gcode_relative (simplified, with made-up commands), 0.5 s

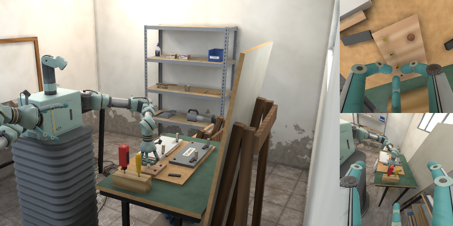R 375 -302 462, 19 94 -29, 95 -25 -17, 142, tips 0 -82 147, 71 41 147, -71 41 147. L 473 241 50, 0 0 -100, 98 19 0, 20, tips 0 19 132, 15 -9 132, -15 -9 132. Base. Camera 1343 -1160 859, -44 85 -29, 88 47 1

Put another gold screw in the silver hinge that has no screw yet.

T1 G91 G1 X-0.3 Y0.1 Z0.1
T2 G91 G1 X-0.7 Y1.0 Z-1.0 A0.0 B0.0 C0.0 S20.0
